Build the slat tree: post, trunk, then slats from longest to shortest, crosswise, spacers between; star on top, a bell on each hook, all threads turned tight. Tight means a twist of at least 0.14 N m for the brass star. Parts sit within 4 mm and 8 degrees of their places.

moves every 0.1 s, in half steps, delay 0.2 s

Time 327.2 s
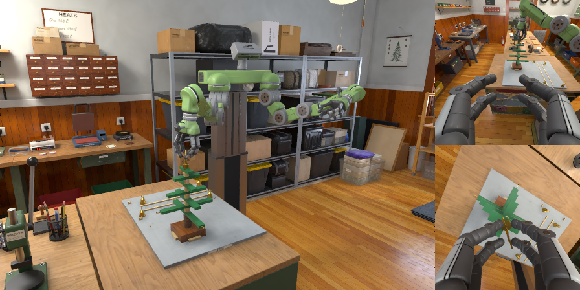C515 R468590553488599498413491549011t518486646i518514647m482514647r482486646e489549628 L638558621422539451446500584038t518527647i518473647m482473647r482527647e637563704

hold
R502486506504472501500
R504476507507444502500t501500500
R504474507507432502500t500499500m500500499e502498493
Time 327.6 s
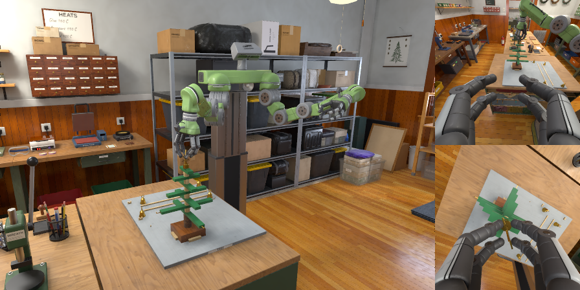C515 R468590552488599497412491547011t518487646i518514647m482514647r482486646e489549628 L638558621422539451446500584038t518527647i518473647m482473647r482527647e637563704

R504478505509426501500m500501500e501504489
R501486504511412502500
R501494504512398504500
R502498506514390504500e501504497
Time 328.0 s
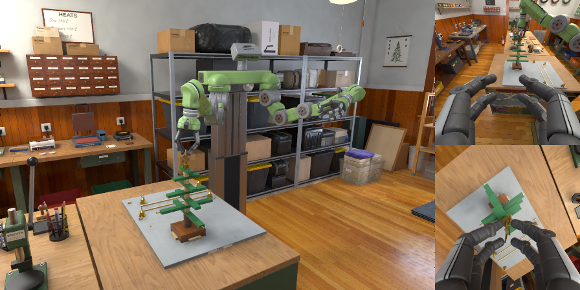C515 R468585553488599497401488496012t518486646i518514647m482513646r482486646e489549627 L638558621422539451446500584038t518527647i518473647m482473647r482527647e637564704

R502498506514390504500
R500498506513390502500e501500496
R500500506513390502500e501498496
R499496504514388504500e501496496
